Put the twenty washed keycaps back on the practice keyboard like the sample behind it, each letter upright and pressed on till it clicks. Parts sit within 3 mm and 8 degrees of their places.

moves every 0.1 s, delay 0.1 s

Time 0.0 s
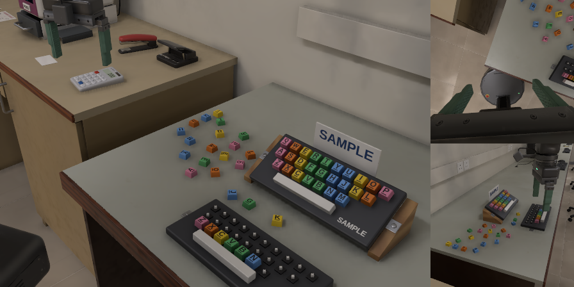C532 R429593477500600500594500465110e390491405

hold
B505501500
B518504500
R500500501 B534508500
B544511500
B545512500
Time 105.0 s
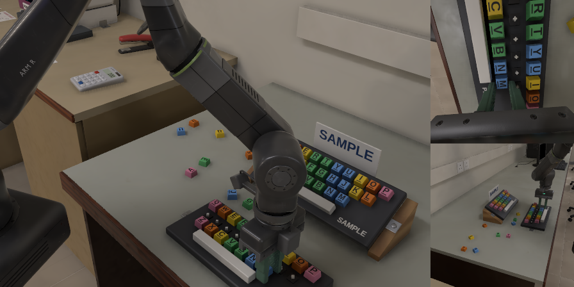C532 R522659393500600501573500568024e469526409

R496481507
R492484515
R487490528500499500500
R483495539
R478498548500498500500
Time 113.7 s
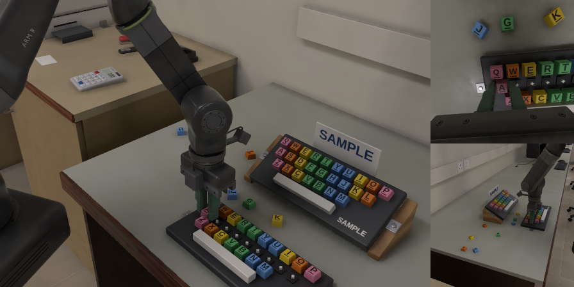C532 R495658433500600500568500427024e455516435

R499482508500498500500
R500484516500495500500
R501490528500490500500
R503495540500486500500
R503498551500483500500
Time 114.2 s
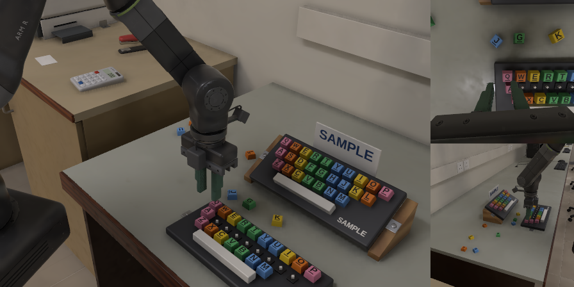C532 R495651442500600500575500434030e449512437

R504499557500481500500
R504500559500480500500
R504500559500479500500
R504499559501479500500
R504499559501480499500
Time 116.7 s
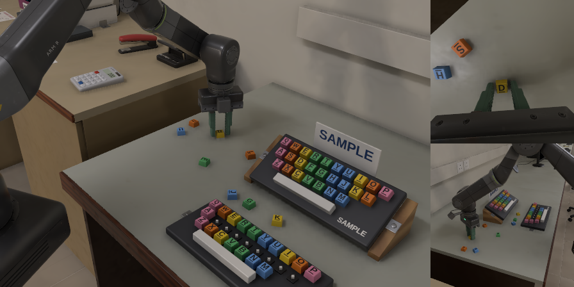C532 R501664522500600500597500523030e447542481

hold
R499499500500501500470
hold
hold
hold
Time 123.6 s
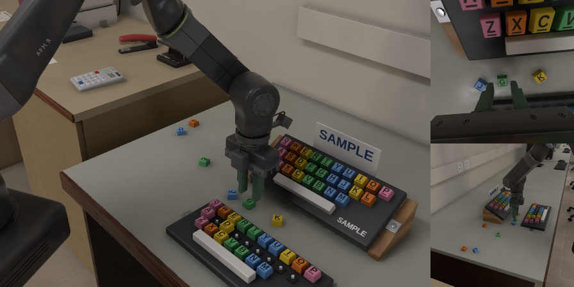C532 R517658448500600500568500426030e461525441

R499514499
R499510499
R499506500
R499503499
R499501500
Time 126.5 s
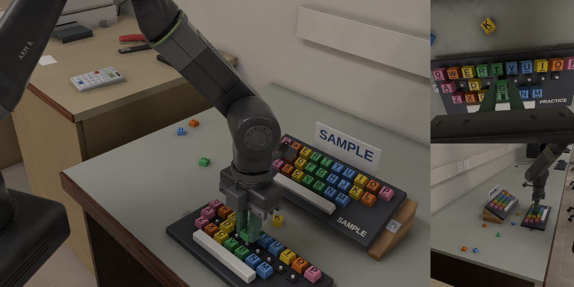C532 R514654412500600500568500426020e462519421

R499499500
R499501500
R499505500
R499509500500499499500
R499509500
R499508500
R499508500
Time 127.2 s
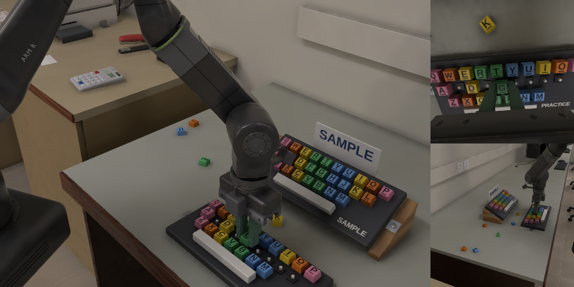C532 R514658412501600500568500427020e464521421

R499509500
R500510500
R499511500
hold
hold
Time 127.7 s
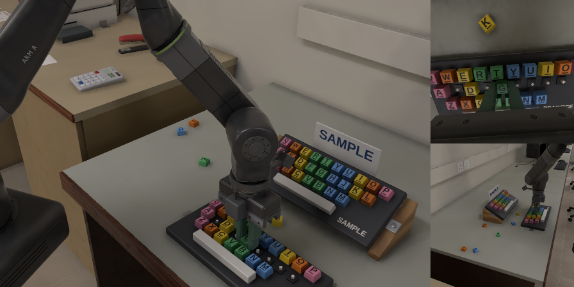C532 R514659412501600500568500427020e465522421

R499505500
R499500500500500501510
R499499500500500501504
hold
hold
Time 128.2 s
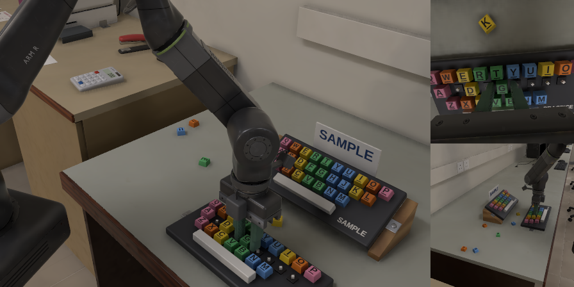C532 R514659413500600500568501427029e464522421

hold
hold
R499497500
R499491500
R499484501500501499506
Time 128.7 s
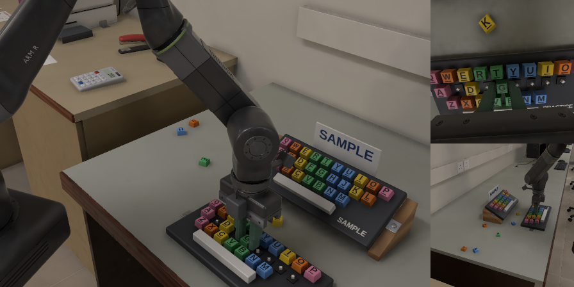C532 R514658412500600500568501427024e464522421

R499481506500503499500
R498484513500506500500
R496490524500512500500
R495495535500517500500
R494498543500521500500
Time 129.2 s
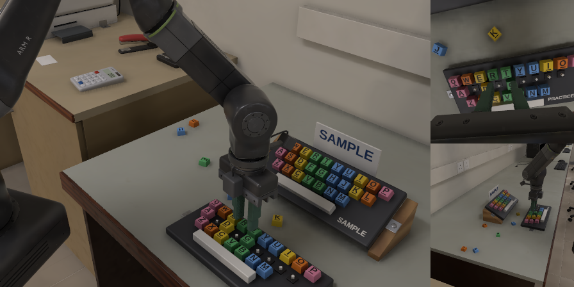C532 R513651420500600500558500419030e459517424

R493500548500524500500
R493501551500525500500
R493503550500524500500
R493510543500521500500
R494516535501518500500
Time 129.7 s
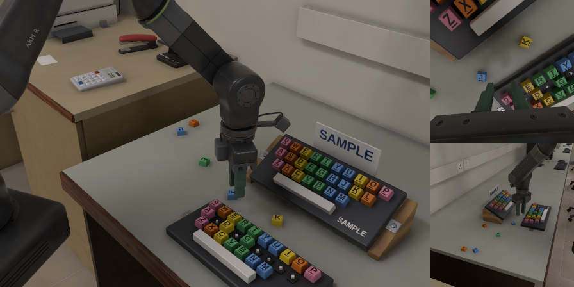C532 R509653448500600499515499401030e455519441

R496514525501513500500
R497510515501508500500
R498505506
R499501502
hold
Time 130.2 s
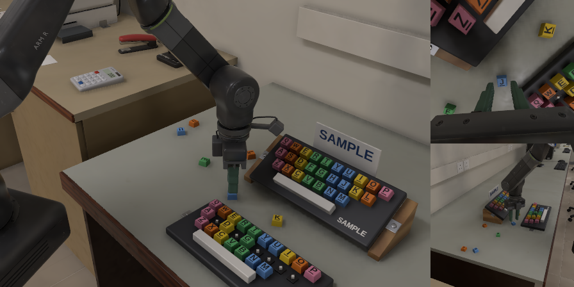C532 R508658455500600500502500400030e456522446

hold
R499506499
R498513499
R498514499
R499510499
R499506499
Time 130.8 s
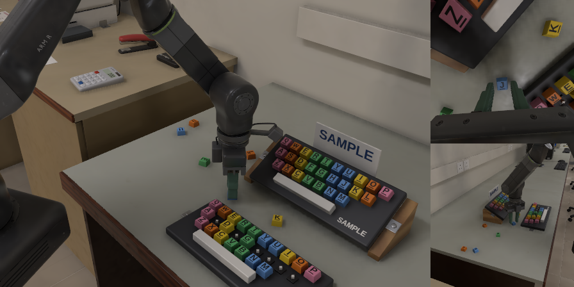C532 R508662455500600500502500400030e459525447

R499503500
R499501500
hold
hold
R499499500500501500470
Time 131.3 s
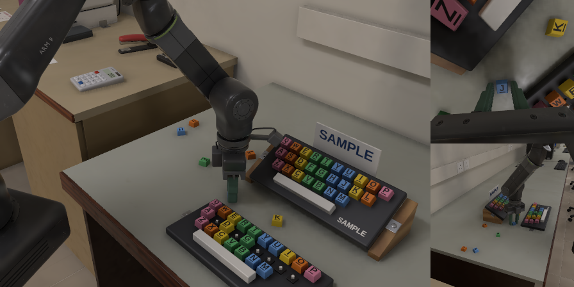C532 R508664455500600500502500400030e460527448

hold
hold
R499499499
hold
hold
hold
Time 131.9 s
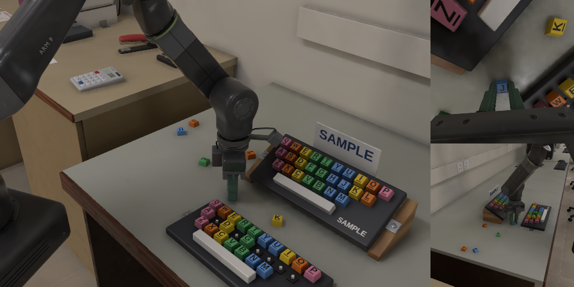C532 R508664455500600500501500400020e460527448

R499493500
R499486499500499500500
R501478493500497500500
R503475486500495500500
R506475475500491500500
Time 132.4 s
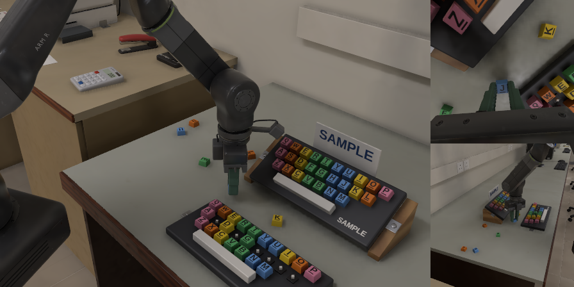C532 R508658454500600500504500400020e457523446

R508478465500487500500
R511485457500483500500
R512492452499481500500
R513497450499481499500
R513499450500481499500
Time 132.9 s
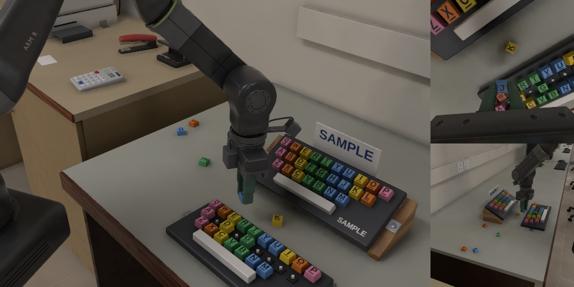C532 R514650433500600500532500405020e457518433

R513500450500480500500
R513500451499480500500
R511503456499483500500
R510507464500486499500
R506510475500490500500
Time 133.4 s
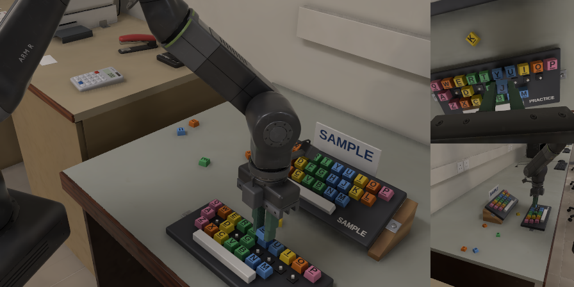C532 R521651408500600500562500421020e463520419

R504508485499494500500
R501504494499497500500
hold
hold
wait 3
R499500501
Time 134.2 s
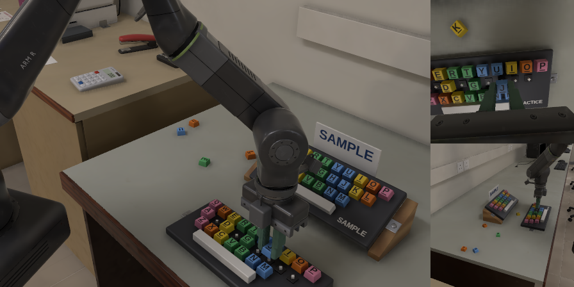C532 R523654402500600500568500427020e466523415

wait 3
R499503500
R499507500
R499509500
R499508500
R499508500
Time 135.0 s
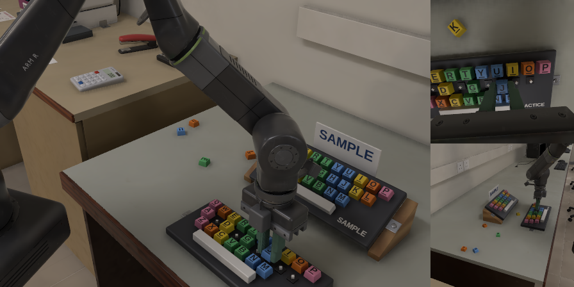C532 R523657402500600500568500427020e468525415

R499508500
R499508500
R499510500
R499511500
hold
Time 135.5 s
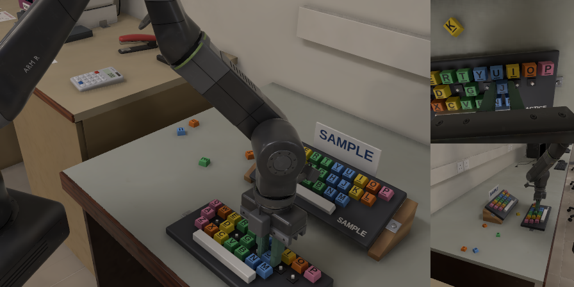C532 R523659402500600500568499427020e469526415

hold
R499505500500500500500
R499500500500500500510
R499499500500500500504
hold
hold
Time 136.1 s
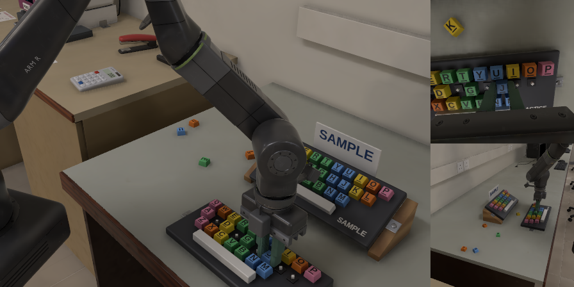C532 R523659402500600500568500427020e469526415

hold
hold
R499497500
R499490500
R498484501500499500506
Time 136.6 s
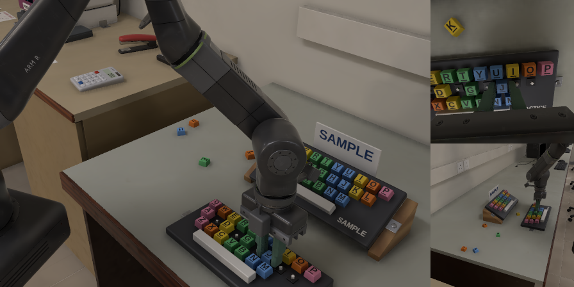C532 R523658402500600500568500427024e469526415

R496482506500495500500
R493484513500489500500
R488490524500481500500
R484495533500473500500
R481498541500466500500
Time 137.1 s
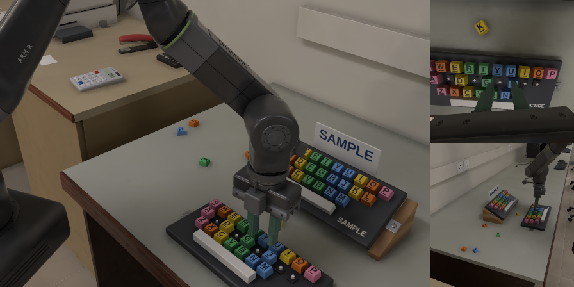C532 R519651410500600500582500443030e463520418

R482499546500462500500
R484500549500461500500
R486500549501460500500
R489499548501460500500
R492499548500460500500
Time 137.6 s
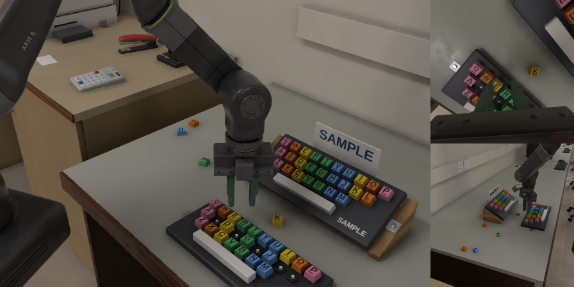C532 R510651437500600500598500518030e456517434

R495500549500460500500
R498500549500460500500
R501499548501461500500
R504499548501461500500
R507499548500460500500
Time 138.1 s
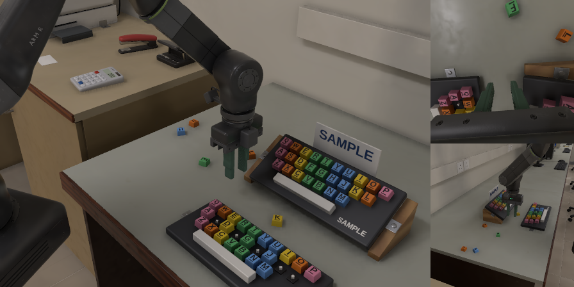C532 R510651461500600500567500575030e453519446

R509500549500460500500
R512501549501460500500
R514503547501461500500
R515509542500465500500
R514514535500471500500
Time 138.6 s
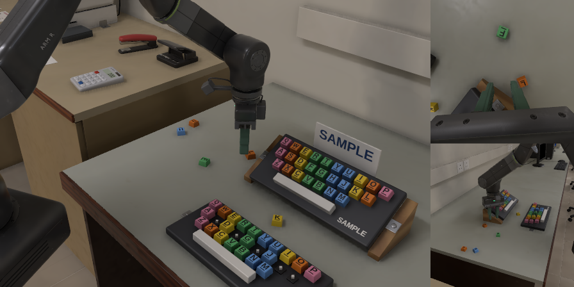C532 R516652487500600500499500600030e454528459

R510514524501480500500
R506510514501488499500
R502504506
hold
R499499499500500500500
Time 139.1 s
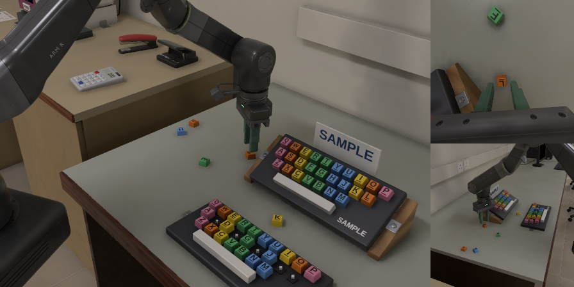C532 R520658496500600500473500596030e457537466

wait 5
R499498499
hold
R499499499
hold
hold
R499507499
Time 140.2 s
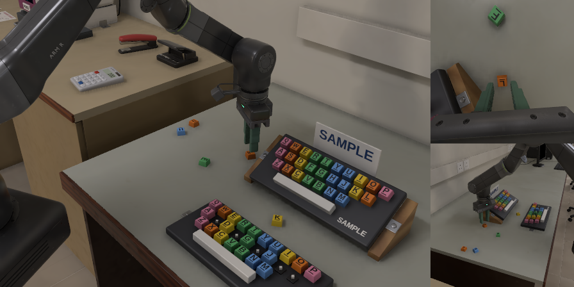C532 R520658496500600500473500596030e457537466

R499514500
R499514500
R499510500
R499506499
R499503499
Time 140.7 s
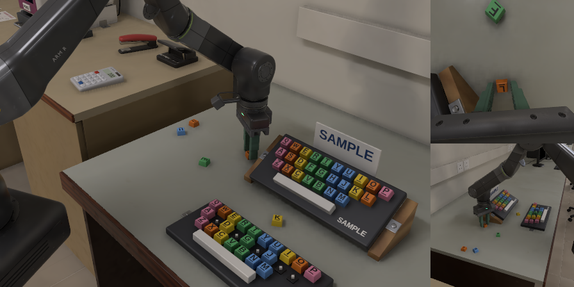C532 R520664496500600500473500596030e459541467

hold
R499499500500500500470
R499499500
hold
hold
hold
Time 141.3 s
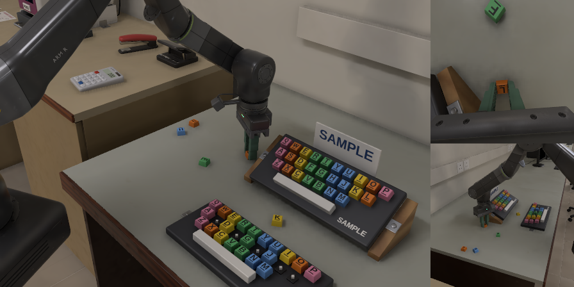C532 R520664496500600500473500596020e459541468

hold
R499493499
R499486499
R499478496500505500500
R498474493500511500500
R497472487500520500500
